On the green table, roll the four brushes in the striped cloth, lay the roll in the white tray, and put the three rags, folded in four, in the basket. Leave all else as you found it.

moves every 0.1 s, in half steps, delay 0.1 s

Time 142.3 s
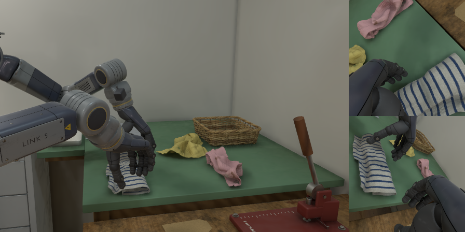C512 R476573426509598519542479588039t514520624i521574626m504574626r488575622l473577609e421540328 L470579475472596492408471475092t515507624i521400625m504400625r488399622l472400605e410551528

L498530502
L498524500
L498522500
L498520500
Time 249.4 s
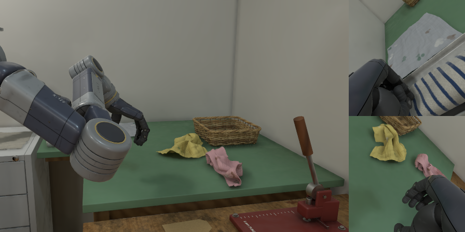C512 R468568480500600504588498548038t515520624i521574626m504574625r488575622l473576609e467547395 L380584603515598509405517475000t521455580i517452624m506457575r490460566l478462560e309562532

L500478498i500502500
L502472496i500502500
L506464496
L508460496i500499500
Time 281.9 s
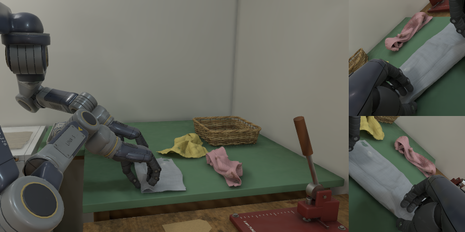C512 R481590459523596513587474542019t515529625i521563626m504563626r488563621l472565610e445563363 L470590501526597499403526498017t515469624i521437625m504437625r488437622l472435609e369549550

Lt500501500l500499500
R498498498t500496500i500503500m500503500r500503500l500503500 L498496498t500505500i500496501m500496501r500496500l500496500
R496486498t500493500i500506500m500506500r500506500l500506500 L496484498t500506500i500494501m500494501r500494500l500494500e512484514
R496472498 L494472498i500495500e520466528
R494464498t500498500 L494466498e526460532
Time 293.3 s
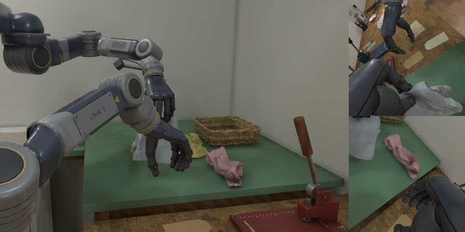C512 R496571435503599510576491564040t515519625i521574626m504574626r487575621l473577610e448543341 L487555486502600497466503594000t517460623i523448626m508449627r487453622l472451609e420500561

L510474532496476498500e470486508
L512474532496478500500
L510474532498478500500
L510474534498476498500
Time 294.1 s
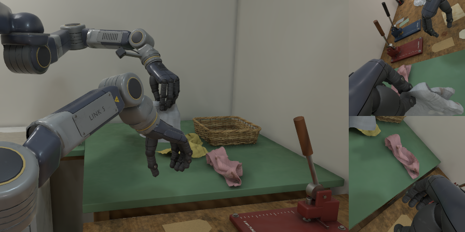C512 R496571435503599510576491564040t515519625i521574626m504574626r487575621l473577610e448543341 L492545506507600494430509571000t517460623i523447626m508449627r487453622l472451609e403493564

L514490560498466496500
L514490560498466496500
L514488562498464496500
L512488562498464496500
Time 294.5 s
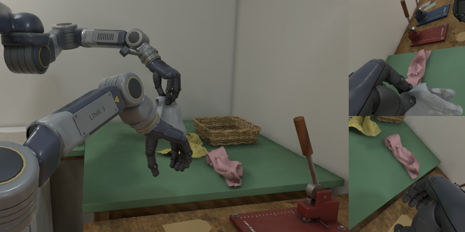C512 R496571435503599510576491564040t515519625i521574626m504574626r487575621l473577610e448543341 L495544518511599494416512553000t517460623i523447626m508449627r487453622l472451609e397493565

L512490560498466494500e476504502
L512490560498466494500e482500500
L514490560498466496500e486492498
L514488560498466496500e492502500
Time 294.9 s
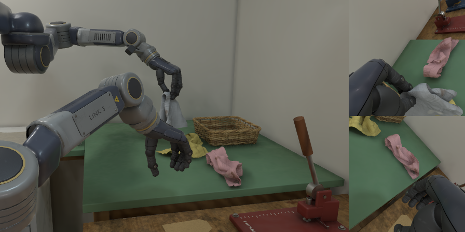C512 R496571435503599510576491564040t515519625i521574626m504574626r487575621l473577610e448543341 L498542532516599496406516529000t517460623i523447626m508449626r487453622l472451609e392492564

L514492556498470496500
L516494554500476496500
L516496554502478496500
L516496552502476496500e506500500
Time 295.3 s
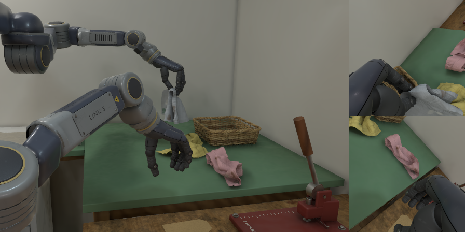C512 R496571435503599510576491564040t515519625i521574626m504574626r487575621l473577610e448543341 L502540545519598498402519509000t517460623i523447626m508450626r487453622l472451609e390492564

L516496552500476496500e510510502
L516496552500478496500e510508502
L516496554502478496500
L518496552502476496500
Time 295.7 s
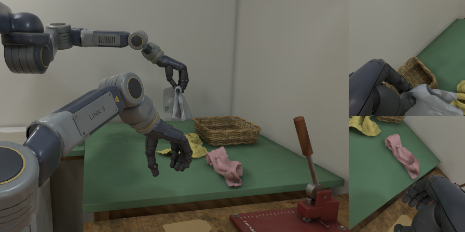C512 R496570435503599510576491564040t515519625i521574626m504574626r487575621l473577610e448543341 L506540557521598502403522491000t517460623i523447626m508450626r487453622l472451609e391493565

L518494552500476496500
L516494548500478496500
L508496530e512492498
L500498508502496498500
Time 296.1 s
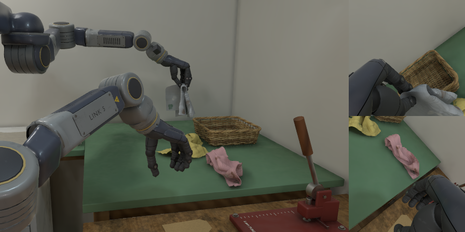C512 R496571435503599510576491564040t515519625i521574626m504574626r487575621l473577610e448543341 L510539568523597505406524476000t518460623i523447626m508450626r487453622l472451609e394492565

hold
hold
hold
hold
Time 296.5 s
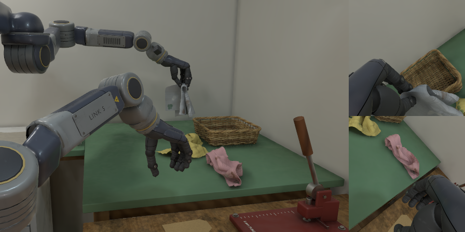C512 R496571435503599510576491564040t515519625i521574626m504574626r487575621l473577610e448543341 L510540569524597506406525475000t518460623i523447626m508450626r487453622l472451609e394491564

hold
L498496496
hold
hold
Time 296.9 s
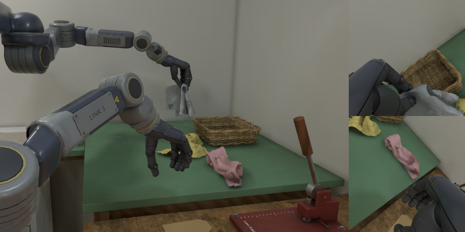C512 R496571435503599510576491564040t515519625i521574626m504574626r487575621l473577610e448543341 L510539569524597506406525475000t518460623i523447626m508450626r487453622l472451609e394491564

hold
hold
hold
hold
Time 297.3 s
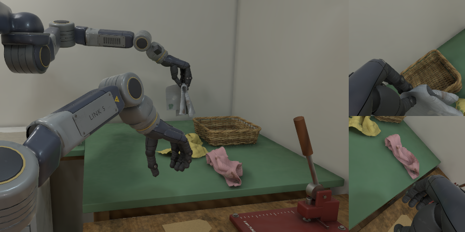C512 R496571435503599510576491564040t515519625i521574626m504574626r487575621l473577610e448543341 L510539568524597506406525475000t518460623i523447626m508450626r487453622l472451609e394491564

hold
hold
L526498510502494494500
L554498522504488488500
L566500526506486486500
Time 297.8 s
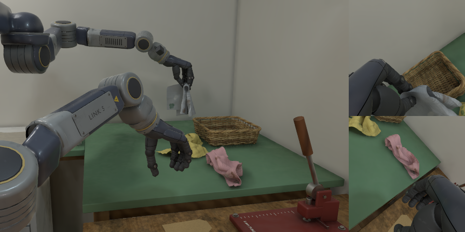C512 R496570435503599510576491564040t515519625i521574626m504574626r487575621l473577610e448543341 L514539570526596508408528473000t518460623i523447626m508450626r487453622l472451609e396491564

L566500526506486486500e560506492
L564496526506486486500
L562494526506486486500
L564496526506486486500
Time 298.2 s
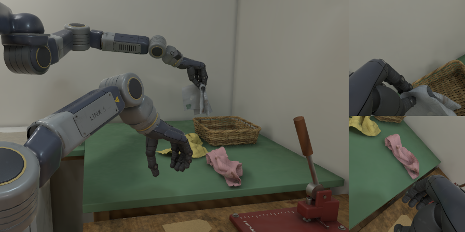C512 R496571435503599510576491564040t515519625i521574626m504574626r487575621l473577610e448543341 L531539578535592516415539464000t518460623i523447626m508450626r487453622l472451609e411495563

L564500526506486486500
L564500526506486484500e562528482
L562500524508486484500e562530478
L554506522508488486500e560532476
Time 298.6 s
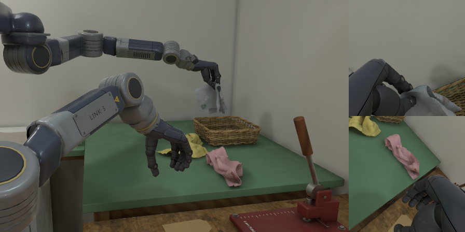C512 R496570435503599510576491564040t515519625i521574626m504574626r487575621l473577610e448543341 L544539584542588522422547458000t518460623i523447626m508450626r487453622l472451609e421499560

L548512520508490486500
L544514518510490484500
L542516516508492484500
L542518518508492486500
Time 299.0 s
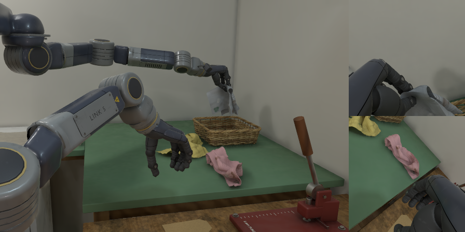C512 R496570435503599510576491564040t515519625i521574626m504574626r487575621l473577610e449543341 L555543589549582531431558456000t518460623i523447626m508450626r487453622l472451609e432507556

L538518516508492488500
L524526508506496492500
L510530504
L502530504
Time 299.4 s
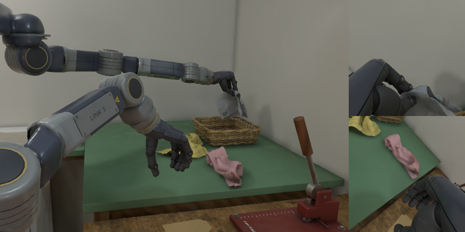C512 R496571435503599510576491564040t515519625i521574626m504574626r487575621l473577610e449543341 L562548592553577536437564456000t518460623i523447626m508450626r487453622l472451609e440516550

L502530502
L502532500e516518480
L502528500e520514482
L500516500
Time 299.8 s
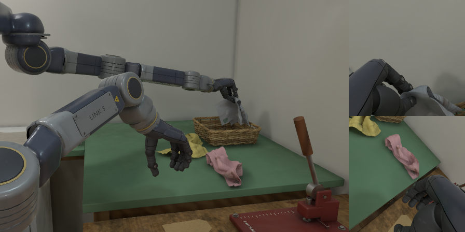C512 R496570435503599510576491564040t515519625i521574626m504574626r487575621l473577610e448543341 L563556593553577536437564456000t518460623i523447626m508450626r487453622l472451609e444521546

hold
hold
L496496498
hold
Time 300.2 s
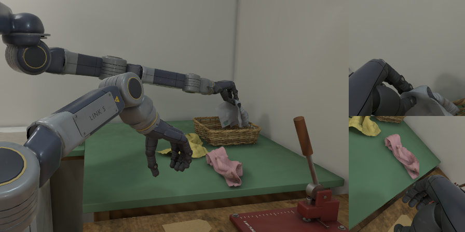C512 R496571435503599510576491564040t515519625i521574626m504574626r487575621l473577610e448543341 L563557593553577536437564456000t518460623i523447626m508450626r487453622l472451609e444522545

hold
hold
hold
hold
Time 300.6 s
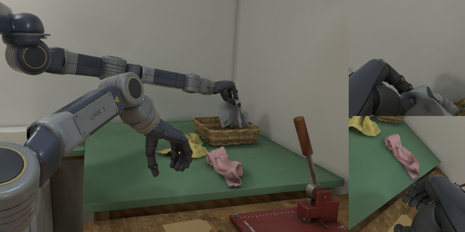C512 R496571435503599510576491564040t515519625i521574626m504574626r487575621l473577610e448543341 L563557593553577536437564456000t518460623i523447626m508450626r487453622l472451609e444522545

hold
hold
hold
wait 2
L494506494498500502500
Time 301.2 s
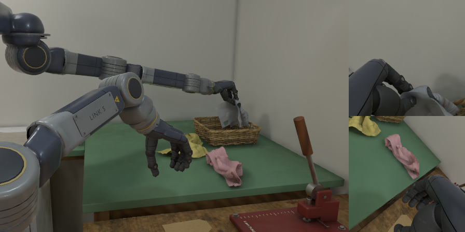C512 R496571435503599510576491564040t515519625i521574626m504574626r487575621l473577610e448543341 L563557593553577537437564456000t518460623i523447626m508450626r487453622l472451609e444522545

L490516490496500506500
L488522488496498508500
L488522488496498508500
L488522488494500508500
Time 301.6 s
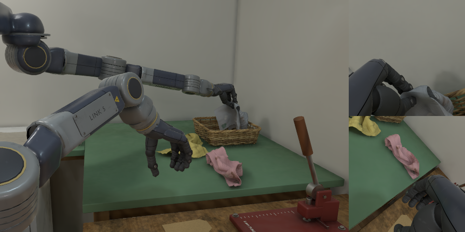C512 R496571435503599510576491564040t515519625i521574626m504574626r487575621l473577610e448543341 L562561592549580535435560454000t518460623i523447626m508450626r487453622l472451609e443522546

L488520488494500508500
L486522486494500508500
L482524484492500510500
L480524484492500512500
